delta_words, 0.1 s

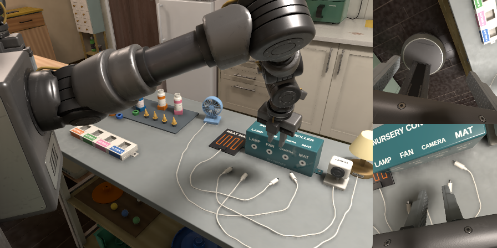R 246 513 729, 10 95 28, 76 11 -64, 25. L -502 299 769, 0 100 0, 96 0 27, 110. Base. Camera 665, -3 52 85, 100 5 0

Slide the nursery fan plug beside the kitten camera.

R right 35 down 39 near 16 tipaway 1 ccw 16 tipright 3 L away 1 B500500500
